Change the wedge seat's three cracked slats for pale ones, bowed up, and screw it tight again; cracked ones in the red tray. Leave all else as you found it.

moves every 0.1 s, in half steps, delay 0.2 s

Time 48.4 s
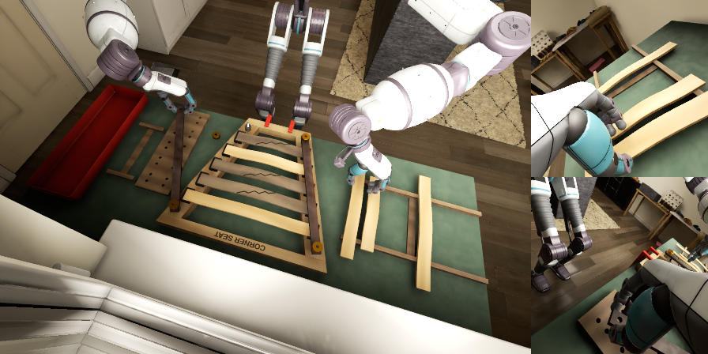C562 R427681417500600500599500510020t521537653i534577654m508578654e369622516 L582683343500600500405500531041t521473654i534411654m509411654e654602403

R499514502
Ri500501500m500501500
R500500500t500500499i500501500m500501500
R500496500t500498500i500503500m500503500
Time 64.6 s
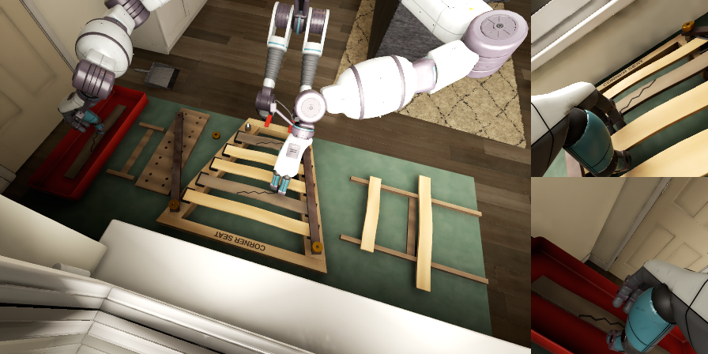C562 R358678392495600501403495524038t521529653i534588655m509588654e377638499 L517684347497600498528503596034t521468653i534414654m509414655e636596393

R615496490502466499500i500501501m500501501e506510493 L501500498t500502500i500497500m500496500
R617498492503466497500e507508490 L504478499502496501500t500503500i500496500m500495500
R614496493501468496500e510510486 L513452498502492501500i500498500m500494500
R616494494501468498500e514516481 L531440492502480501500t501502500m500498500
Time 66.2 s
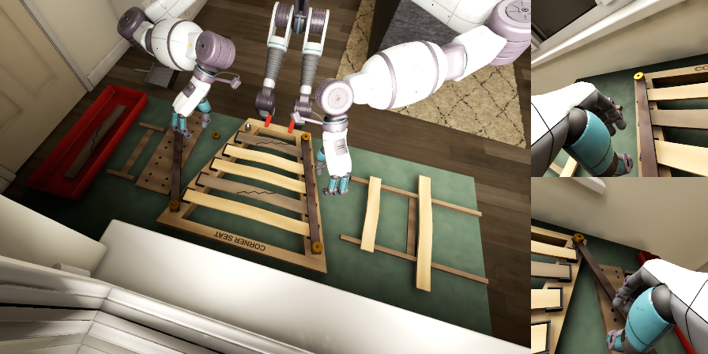C562 R450670387497600500422498438039t521528653i533588655m509588655e391648478 L550672340497600499461500592042t521473653i534411654m508410655e649591400

R614494493501468498500e545514444 L562496487501462498500
R614494493501468498500e549514445 L565496485501462498500
R614496495501466498500e551512446 L567498486501462498500
R614494493501466498500e553510445 L566498488502460499500
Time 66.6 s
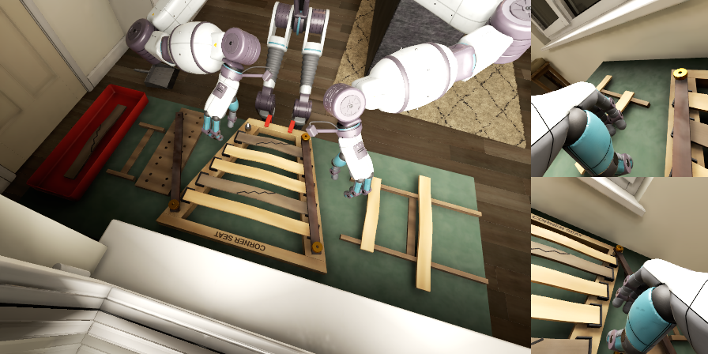C562 R474668385498600500438498422039t521528653i533588655m509588655e400651466 L564671337498600499437499577042t521473653i534411654m508410655e652591402

R614496493501468496500e557508448 L564498487502462499500
R610506494501470496500e555510453 L565498485501462498500
R597520495501472498500e549514466 L564506487501462498500
R565540498501480498500e531520488 L560528488501464498500
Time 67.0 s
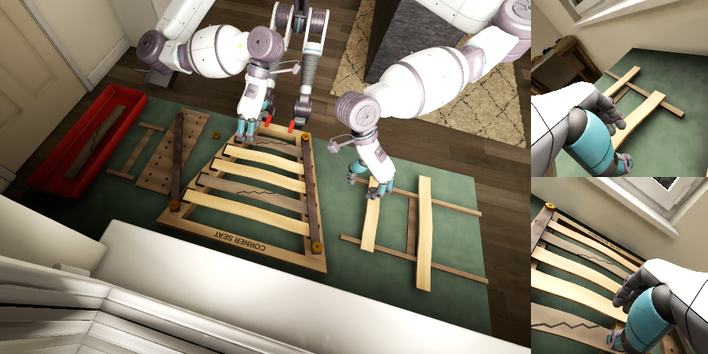C562 R497667384499600500458499409039t521528653i533588655m509588655e411653454 L577671334499600500418499557042t521473653i534411654m508410655e655592403

R532546497e510518507 L551544488501468498500
R506536500e500514515 L533560495501480498500
L511554497
R498502501 L502536501
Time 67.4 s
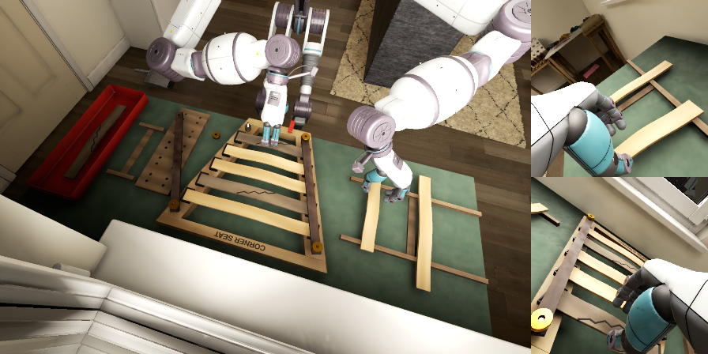C562 R512674383499600500471500404039t521528653i533588655m509588655e418656450 L590676332499600500406499534042t521473653i534411654m508410655e656595404

R500500500 L500512500
L500502500500500500500
hold
R500502500 L500502500
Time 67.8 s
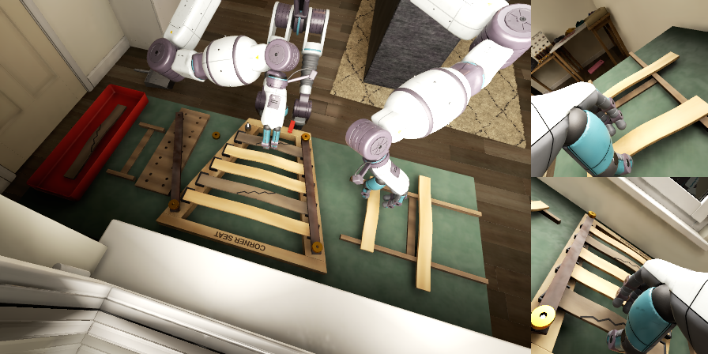C562 R512676383500600500471500404039t521528653i533588655m509588655e418657451 L591683331500600500405500531042t521473653i534411654m508410655e655598404

R498512499 L501510498
R497522497 L501522496
R497528497 L501530496
R497526497t500502500i500497500m500497500 L501528496t500498500i500501500m501502500
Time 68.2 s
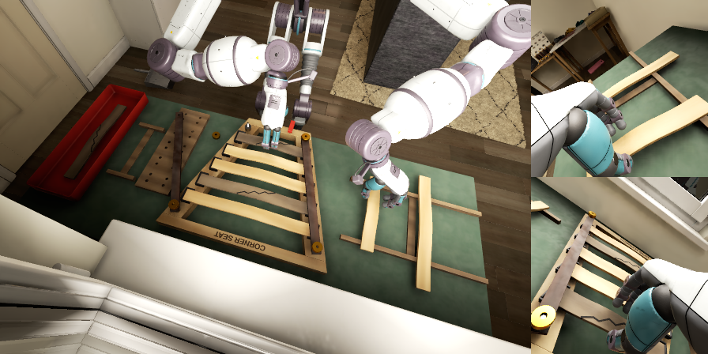C562 R512676383500600500471500404039t521528653i533588655m509588655e418657452 L592684331500600500405500531042t521473653i534411654m508410655e655598404

R498518499500498500500t500506500i500493500m500494500 L501518498t500495500i500504500m501505500
R500510500 L500510500t500494500m500505500
Rt500501499i500498499m500499499 Lt500495500i500504500m500505500
Rt501511498i500495498m500496498 Lt500499499i500499500m500501499
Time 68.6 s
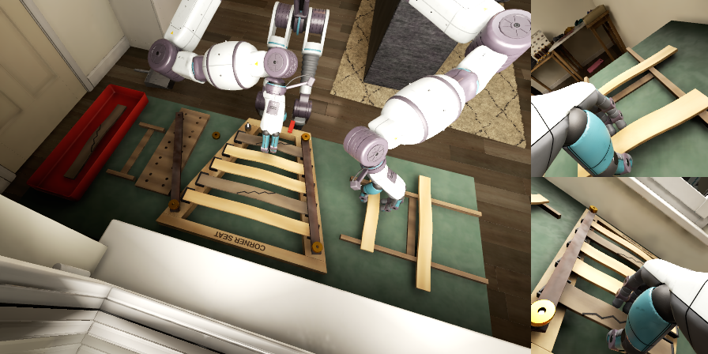C562 R512681383500600500471500404036t521530653i533586655m509586655e418659454 L592690331500600500405500531039t521471653i534412654m509412655e654601404

Rt502520495i499490497m499491496 Lt501490497i499504499m500505498
Rt502527493i499487497m499488496 Lt501480495i499508498m499509497
R502498501501500504500m499488496 Lt502474493i498512497m499513496
R502492501502500509500i498486497m499487496 L500498500
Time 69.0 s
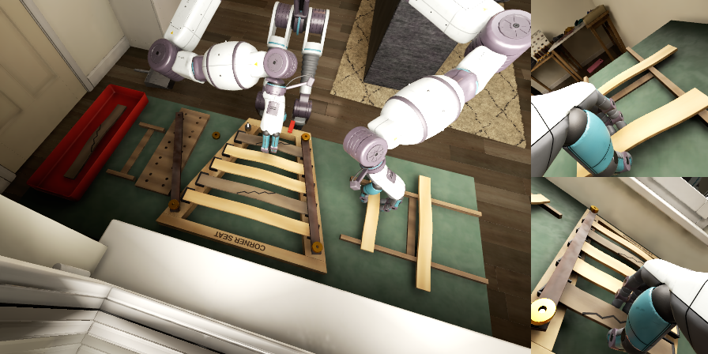C562 R512682383500600500472500404033t522531653i534584655m509585654e417659454 L592690331500600500405500531035t522469653i534414654m509414654e654601404

R502488499504500509500 L500478500i499512497e501482498
R502488499504500509500i498486496 L500456500
R495492503 L498442499
R488496505t502520495i499490497m500491497 L500448500
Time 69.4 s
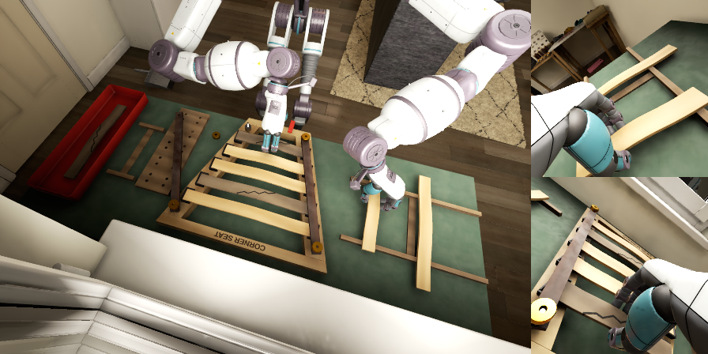C562 R512681383496600501472500404032t521532653i533584655m509584655e419658451 L592689331500600500405500531032t522467653i533414654m509415654e654600404

R487504502499500496500t501507499i500497500m500497499 L500468500
R493508502498500493500t500499500i500500501m500501500e483500516 L500488500
R496512501i500501500
R498512499t500506499i500496499m500497499
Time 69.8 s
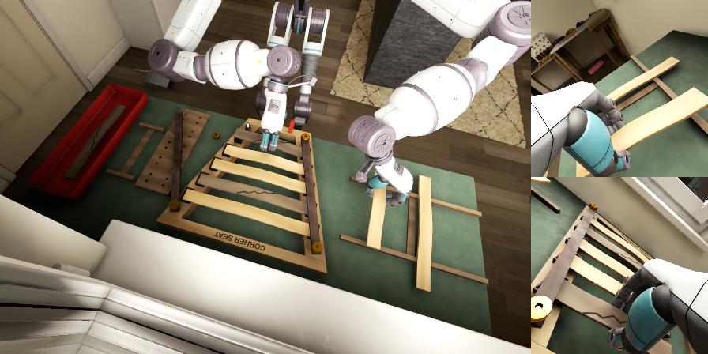C562 R510680383494600502472500404033t521531653i533584655m509584655e419658451 L592679331500600500405500531032t522467653i534414654m509415654e656596404

R498512501t501517497i499491498m500492498
Rt502526493i499487496m500488496
Rt503529492i498485496m500487496
hold
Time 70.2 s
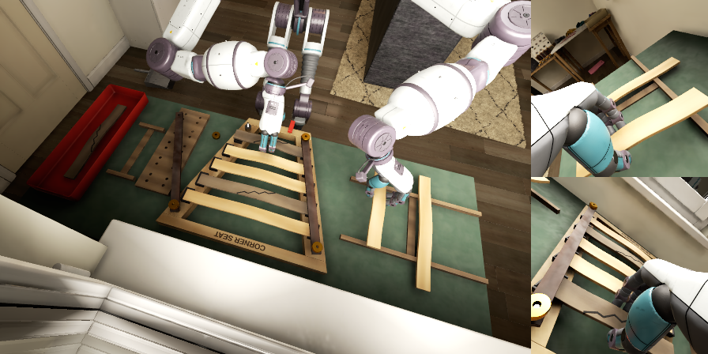C562 R510682383496600501472500404034t521530653i534584655m509585654e417658453 L592679331500600500405500531032t522467653i534414654m509415654e656596404

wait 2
R498498501501500502500
R493492502503500505500
R486490504502500507500
R477490506
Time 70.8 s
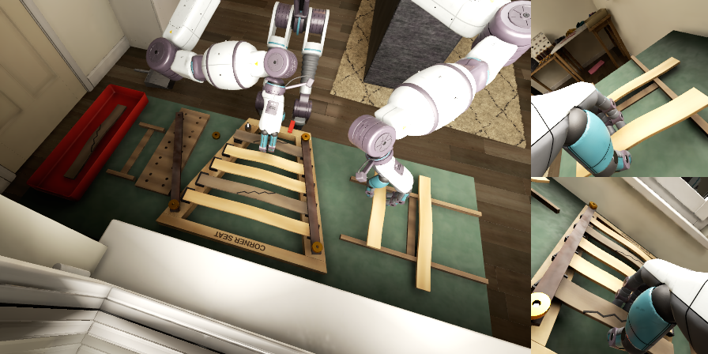C562 R509682384495600501472500404032t521532653i534584655m509584655e417658453 L592679331500600500405500531032t522467653i534414654m509415654e656596404

R471492508
R468490510
R471482508
R475470507499500498500
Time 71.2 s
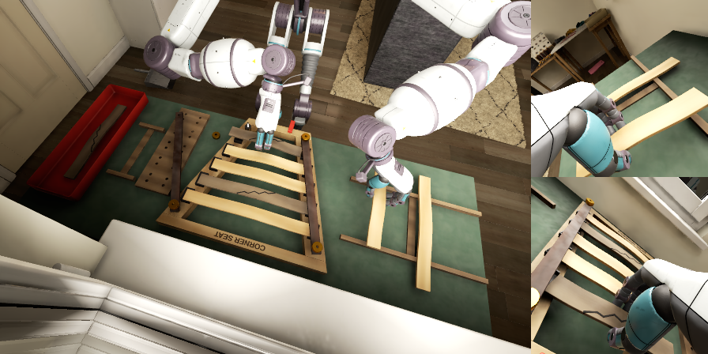C562 R505680385492600502472500404032t521532653i534584655m509584655e414656454 L592679331500600500405500531032t522467653i534414654m509415654e656596404

R479458507499500496500e476480505
R482458505499500496500e478480504
R489472503499500496500e487486501 L500498500
hold
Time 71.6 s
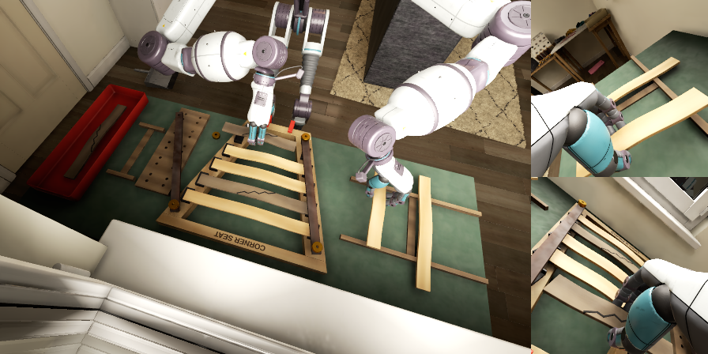C562 R500675386494600502472500404032t521532653i534584655m509584655e409654457 L592679331500600500405500531032t522467653i534414654m509415654e656596404

R500500500
hold
R496500501500502500500 L498498501
R472500502500510500500 L482482512498506499500
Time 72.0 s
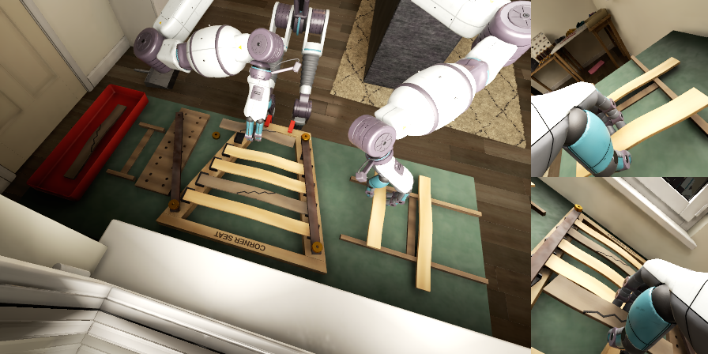C562 R498671387496600501472500404032t521532653i534584655m509584655e407652457 L592679331500600500405500531032t522467653i534414654m509415654e656596404

R443500502500518500500 L464464525496514501500
R414498502500526500500 L445448538496524501500e507474504
R395496503498532499500 L434446548495530503500e507470504
R388496505498534499500 L430456548495536503500e505478504
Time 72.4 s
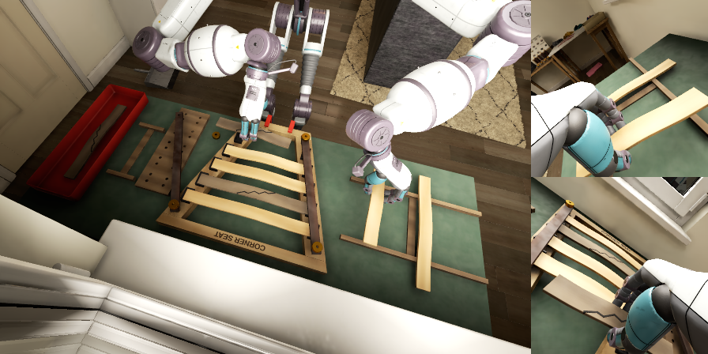C562 R493671387496600502466500406032t521532653i534584655m509584655e405652460 L588675333500600499406500535032t522467653i534414654m509415654e656595404

R386498505500534500500 L432476547497538503500t501476493e503490503
R387496503499534502500 L436490542499538504500e500494500
R389498503499536502500 L438498541499538504500e502498501
R389500503499536502500 L441502539499538504500e500500500
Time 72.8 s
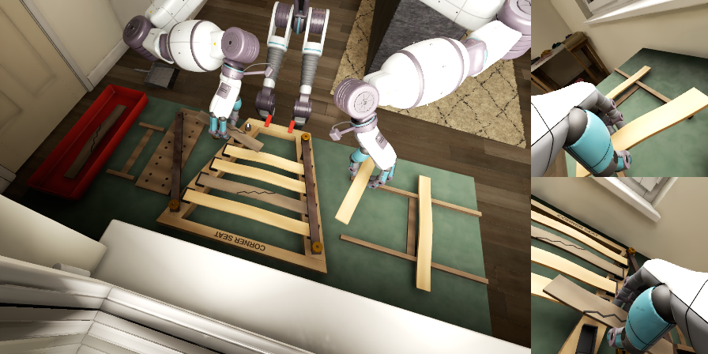C562 R471670388497600502445500416032t521532653i534584655m509584655e395649471 L575666342497600495418500557032t522467653i534414654m509415654e657590405

R387494503498534499500 L441498539499538504500e500496500
R386498505498534499500 L442502542501536504500
R386498505499534502500e468476545 L443500540500536506500
R387498503499536502500e472474540 L443502540500538506500
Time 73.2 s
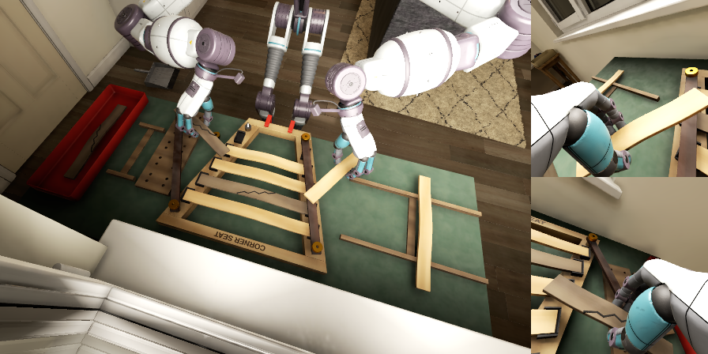C562 R448670388498600502426500433032t521532653i534584655m509584655e387645481 L562666351494600496436500577032t521467653i534415654m509415654e657590405

R387496503499536502500e474476538 L443502538499538504500
R389498503498534499500e479482536 L441502539499538504500
R389498503498534499500e478480533 L441500539498538506500
R386498505499534502500e482480528 L441500539500538506500
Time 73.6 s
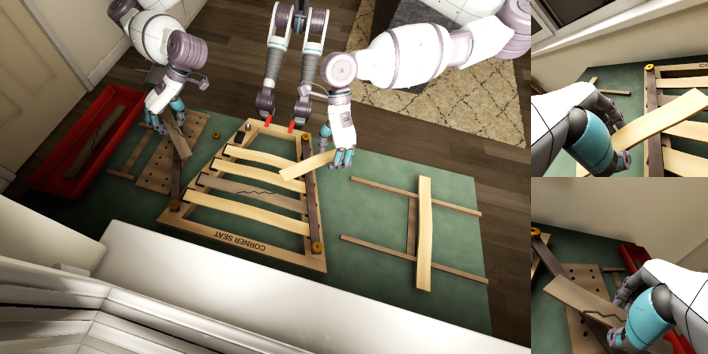C562 R424670389498600502411499453032t521532653i534584655m509584655e381640491 L550666359491600497459498591032t521467653i534415654m509415654e656590404

R387494503499534502500e485480523 L443500538501538504500
R389496503499536502500e486480521 L441500537499538504500
R388498505498536499500 L441502539498538506500
R386498505498534501500 L441500539500538506500
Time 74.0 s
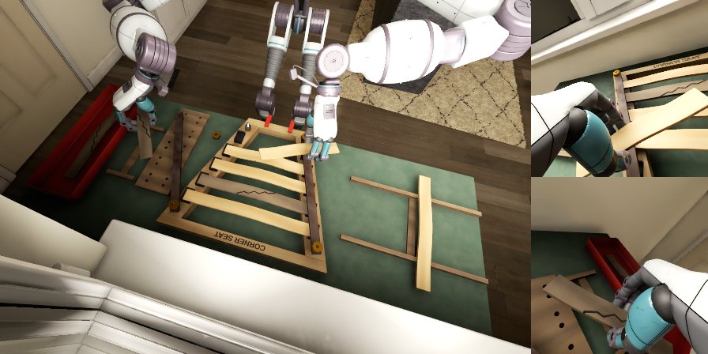C562 R401669390499600501403500476032t521532653i534584655m509584655e377636497 L538666367488599500485498599032t521467653i534415654m509415654e654590403

R386498505499534502500 L443500540501538504500e484500491
R389498503499534502500 L441500537499536504500e481498488
R391498504500534500500 L441500537498536506500e482498489
R397506504498532501500 L443504538500536506500e480504490
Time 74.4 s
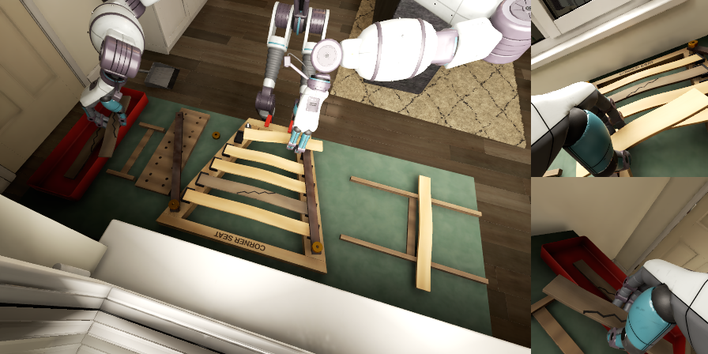C562 R378669391500600501400500501032t521532653i534584655m509584655e375633500 L525667376485599503512499599032t521467653i534415654m509415654e651591401

R414520502498528501500 L448510535501534504500e482506489
R444534500499518502500 L459524526501526504500e482516491
R475544499 L475540516499518502500e490522493
R494530498 L488546505499508502500
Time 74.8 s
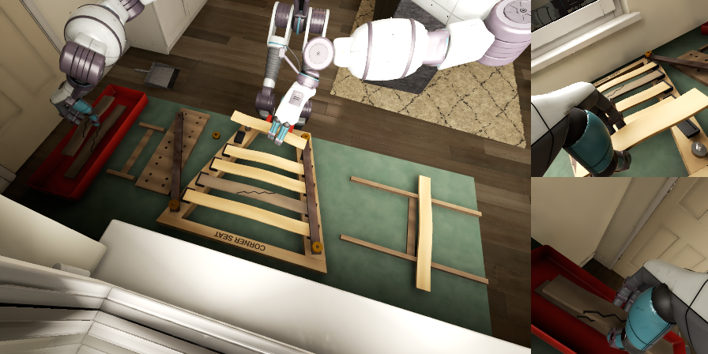C562 R357670392501600500403501524032t521532653i534584655m509584655e375632499 L514667384484599506537500593032t521467653i534415654m509415654e647591398

R500512500499500502500 L497544503
L501528502
hold
hold
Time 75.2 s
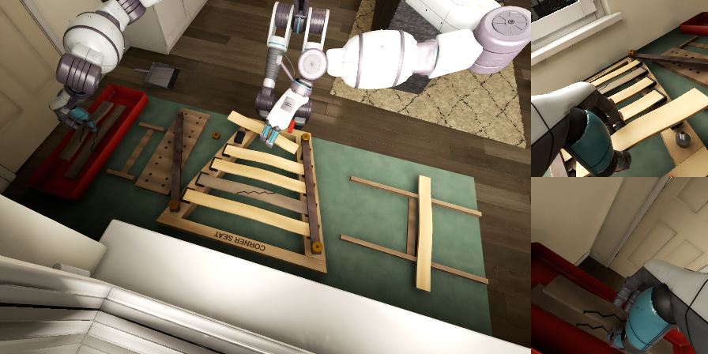C562 R353676391500600500404500527032t521532653i534584655m509584655e376634498 L510676386484598507544501590032t521467653i534415654m509415654e644596397

hold
R502518501501500504500t504528492i499486497m499487495 L507508498499500502500
R503534503502498507500 L511516497
R505544504502498507500 L514516496
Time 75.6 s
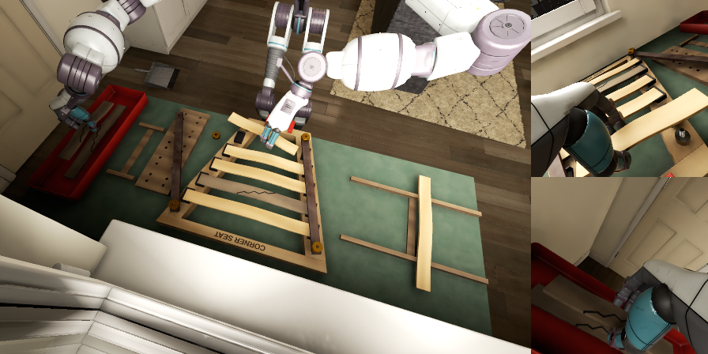C562 R353677392500600500404500527032t521532653i534584655m509584655e376634498 L510677386483598507544501590032t521467653i534415654m509415654e644597397

R501538502 L512508495
R501538502 L511502497
R499534502t502521494i498490497m499490496 L509500498
R500522500t501507499i499496499m500497499 L506494500e508488502
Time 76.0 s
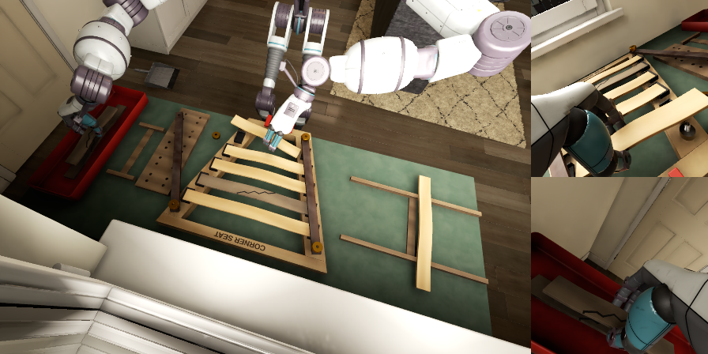C562 R354685392496600501404496527032t522532653i535584655m509584654e377637499 L513680385483598507544501590032t521467653i534415654m509415654e647599399

Rt500499500i500501500m500501500 L504490499
L505492497
Ri500501500m500501500 L507496498500498500500
Rt500500499i500501500m500501500 L507502498501494498500
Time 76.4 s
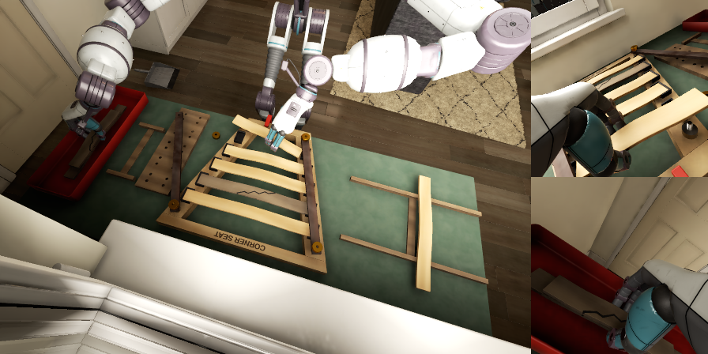C562 R354689392496600501404496527035t522530654i534585655m509585655e377639500 L514679385483598507544501590032t521467653i534415654m509415654e648598400

Rt500498500i500503500m500503500 L502504501499488498500
Rt500494500i500507500m500506500 L498506501497486495500
Rt500495500i500505500m500505500 L497506503498486493500
Rt500498500i499502500m500502500 L498506499498490493500
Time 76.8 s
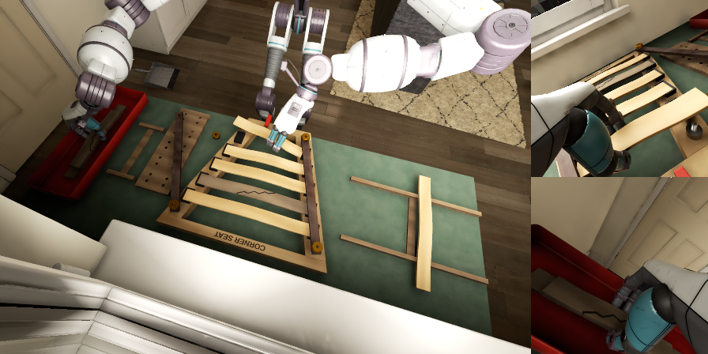C562 R354689392496600501404496527039t522528653i534588655m509588655e377639500 L515679385483598506539501592032t521467653i534415654m509414654e648598400

Ri499499499 L501506496498494493500
L500506492498496493500
L498506491498496493500
L496506491498494493500
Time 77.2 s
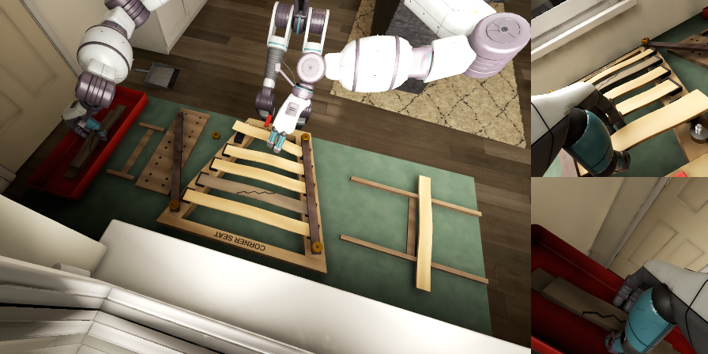C562 R354689392496600501404496527045t522525653i533591655m509591655e377639500 L515681384488599503533501594032t520467653i534415654m509414655e644599397

L496504491497494495500
hold
hold
hold
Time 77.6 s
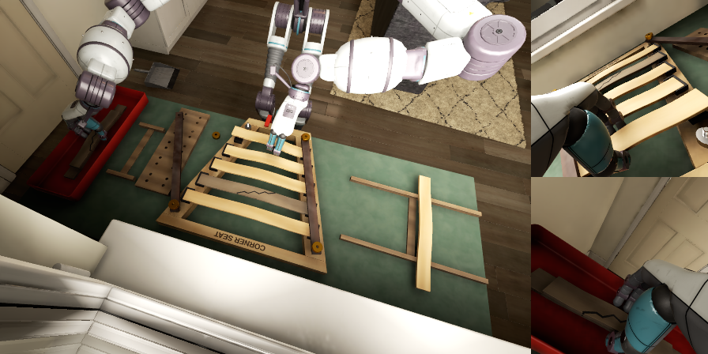C562 R354689392496600501404496527045t522525653i533590654m509591655e377639500 L514682382492600501530501595032t521467653i534415654m509414655e640600395

L506502495499498498500
L510504493499496496500t503476493i498512497m500513495e499492498
L515504492
L514502494499498498500
L513500498499500498500
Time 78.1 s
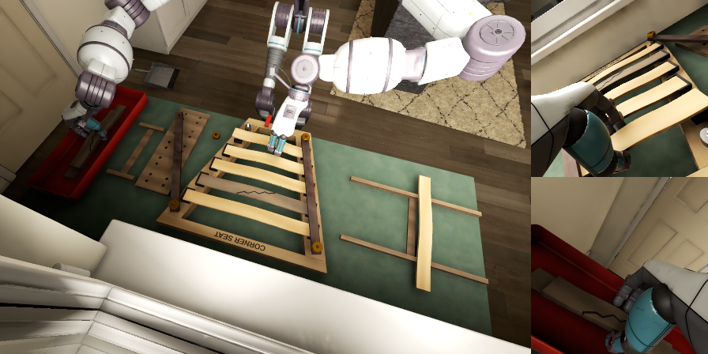C562 R354689392496600501404496527045t522525653i533590654m509591655e377639500 L516682382493600501528501596032t521467653i534415654m509415654e639599395

L508500500
L502502499499500498500
L500504500497500495500
L498504499499498496500
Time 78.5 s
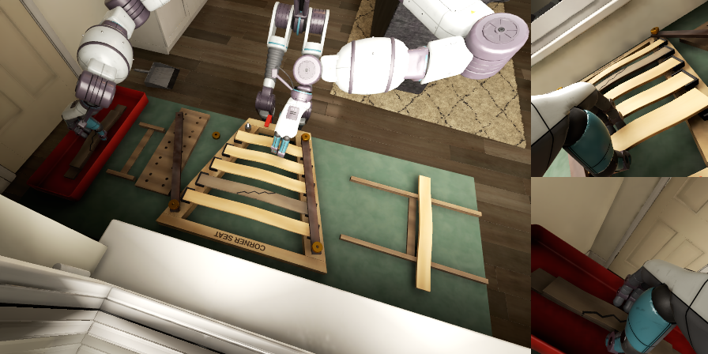C562 R354689392496600501404496527045t522525653i533590654m509591655e377639500 L518682381494600500528502596032t521467653i533415654m510415654e641599396

R500496500 L499504498499496496500
R500472500e494484500 L500506500499500496500
R502446499500498500500t499502500i500499500m500498500e490474497 L501506504499506498500t502482495i499509498m499510497
R517422492500494500500t500504499m500498499e490472493 L499508504501504498500t501494499i500503499m500503499
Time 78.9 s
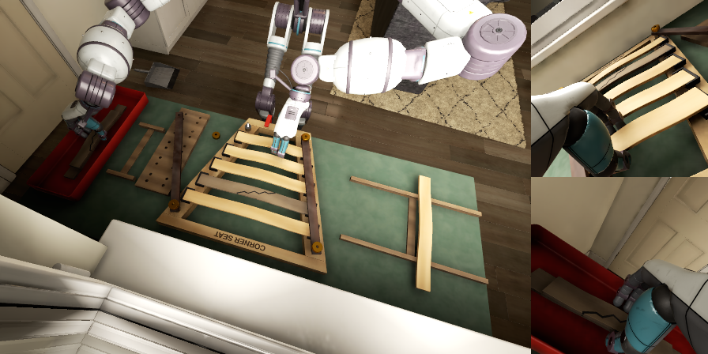C562 R354689392496600501404496527045t522525653i533590654m509591655e377639500 L518683380497600499527502596032t521467653i533415654m510415654e639599395

R539418486500488500500t500512498i500495499m499494498e494478486 L499508502501500498500t500501500i500499500m500499500
R568438472500480500500t500501500i500498500m500499500e502490480
R590470463502472499500t500506499i500497500m500497500e510504474 Li500499500m500499500
R603494459502468499500t500495501i500501501m500502501e515516469 Lt500500499i500499500m500499500
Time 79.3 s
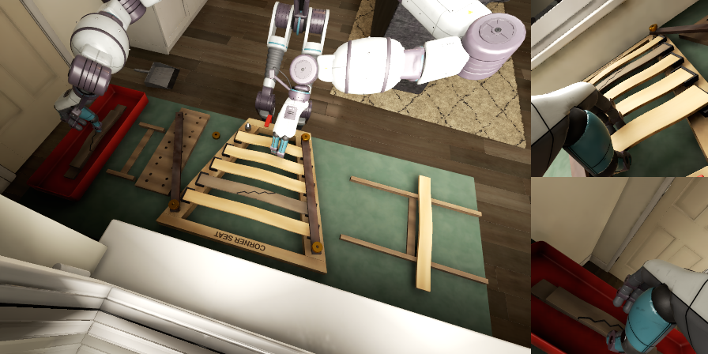C562 R357675391496600501403496522038t522530653i533589654m509588654e376634498 L518683381499600498528502596034t521469653i533414654m510414654e638599394

R604498457501468498500e515514469 L501502498t500502500i500497500m500497500
R604498457501468498500e516514465 L505476497502498499500i500498500
R604496457501468498500e519514462 L515450492502494499500i500499500m500496500
R605498460501468498500e522516460 L543442479500482500500t500502500i500501500m500499500
